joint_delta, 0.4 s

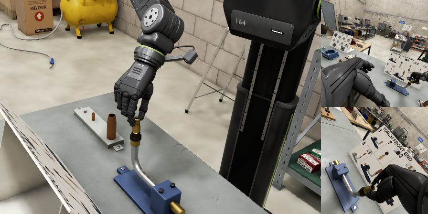R joints 98 16 -109 76 -112 55 -115, 646 -21 175, -1 0 -100, 99 11 -1, 9, tips 13 23 105, 13 53 105, 6 37 61, -8 34 54, -18 34 49. L joints 59 117 -40 134 110 -39 72, 399 314 401, 32 -71 -63, -89 -45 6, 81, tips 13 10 103, 18 -89 104, 3 -89 105, -11 -90 102, -24 -88 86. Torso joints 825. Base. Camera 1141 381 570, -71 -50 -49, -61 79 9

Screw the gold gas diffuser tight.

R500500500500500500500491t488506500i511494500m500500500r500500499l500500500 L500500501500500500501500 B500500500
